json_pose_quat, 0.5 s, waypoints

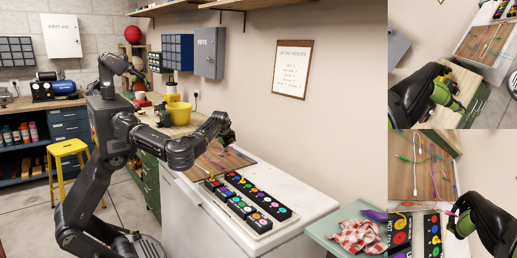R 480 -329 174, 21 -18 -96, 61 79 -2, 1, tips 18 35 106, 19 56 108, 7 45 63, -10 42 56, -22 41 51. L 300 399 367, -1 0 -100, -87 49 1, 96, tips 15 12 123, 21 -106 124, 4 -106 125, -13 -107 122, -28 -104 102. Base. Camera -200 -1198 686, 46 82 -34, 87 -49 0
{"right": {"position": [0.480, -0.329, 0.174], "rotation": [0.129, 0.318, 0.938, -0.053], "gripper": 0.001, "thumb": [0.018, 0.035, 0.106], "index": [0.019, 0.056, 0.108], "middle": [0.007, 0.045, 0.063], "ring": [-0.010, 0.042, 0.056], "little": [-0.022, 0.041, 0.051]}, "left": {"position": [0.300, 0.399, 0.367], "rotation": [0.004, 0.503, -0.864, -0.003], "gripper": 0.096, "thumb": [0.015, 0.012, 0.123], "index": [0.021, -0.106, 0.124], "middle": [0.004, -0.106, 0.125], "ring": [-0.013, -0.107, 0.122], "little": [-0.028, -0.104, 0.102]}, "base": [0.000, 0.000, 0.000]}

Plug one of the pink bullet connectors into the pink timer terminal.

{"right": {"position": [0.494, -0.449, 0.165], "rotation": [0.194, 0.414, 0.884, -0.098], "gripper": 0.000, "thumb": [0.019, 0.042, 0.103], "index": [0.020, 0.049, 0.104], "little": [-0.021, 0.041, 0.051]}}
